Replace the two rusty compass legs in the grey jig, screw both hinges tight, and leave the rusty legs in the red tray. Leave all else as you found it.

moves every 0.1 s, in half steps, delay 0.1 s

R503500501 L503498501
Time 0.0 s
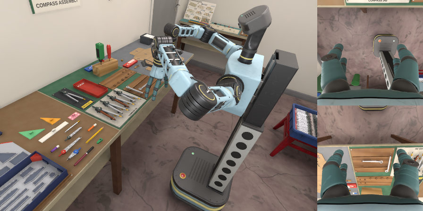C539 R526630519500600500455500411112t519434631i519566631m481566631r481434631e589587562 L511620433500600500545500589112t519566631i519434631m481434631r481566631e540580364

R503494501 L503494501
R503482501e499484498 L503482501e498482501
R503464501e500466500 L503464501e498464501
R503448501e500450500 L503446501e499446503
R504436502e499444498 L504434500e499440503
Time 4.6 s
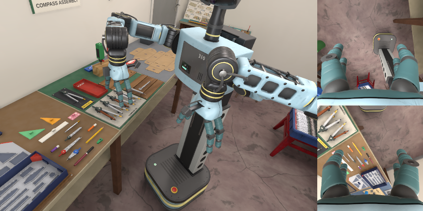C539 R472606400500600500558500418112t519434631i519566631m481566631r481434631e463563476 L541595347500600500442500582112t519566631i519434631m481434631r481566631e615556341

hold
hold
hold
hold
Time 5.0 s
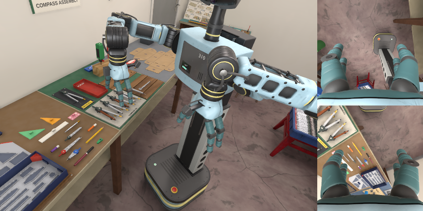C539 R472606401500600500558500418112t519434631i519566631m481566631r481434631e463563476 L541595347500600500442500582112t519566631i519434631m481434631r481566631e615556341

hold
hold
Rt500511500i500490500m500490500r500510500
Rt500512500i500488500m500488500r500512500
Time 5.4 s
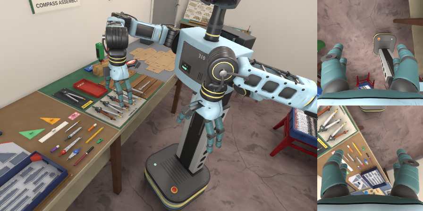C539 R472606401500600500558500418112t519436631i519564631m481564631r481436631e463563476 L541595347500600500442500582112t519566631i519434631m481434631r481566631e615556341

Rt500511500i500489500m500489500r500511500
Rt500510499i500490499m500490499r500510499
Rt500511500i500489500m500489500r500511500
R498500508500502500500t500511500i500489500m500489500r500511500
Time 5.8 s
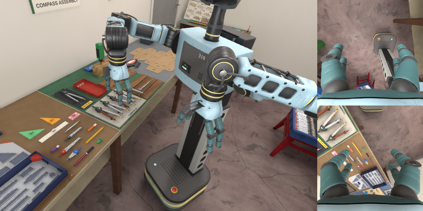C539 R472606400500600500558500418082t519452631i519550631m481550631r481450631e463563476 L540595347500600500442500582112t519566631i519434631m481434631r481566631e615556341

R494500523500512500500t500505500i500490500m500490500r500510500
R485500543500526500500t500505500i500496500m500496500r500504500
R470498576500546500500i500496500m500496500r500504500
R459498607500560500500t500507500i500491500m500491500r500509500
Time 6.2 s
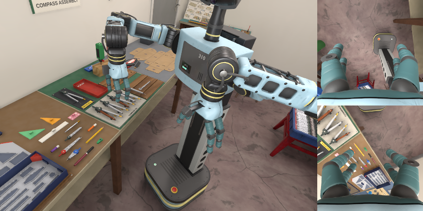C539 R470606406500600500547500412067t519459631i519542631m481542631r481458631e461563481 L541595347500600500442500582112t519566631i519434631m481434631r481566631e615556341

R449498635500572500500t500501500i500498500m500498500r500502500e482506631
R442498654500578500500e492510646
R437498662500580500500e506510653
R437498664502582499500e519516652
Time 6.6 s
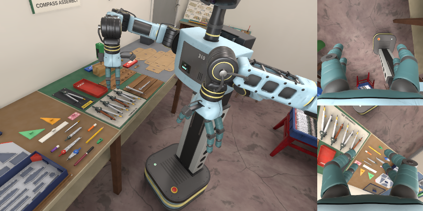C539 R460606429499600499506499400062t519461631i519539631m481539631r481461631e459565505 L540595348500600500442500582112t519566631i519434631m481434631r481566631e615556341

R437500664502582499500e532520646
R439500663502582499500e544524638
R437500664502580499500
R437500664502580499500
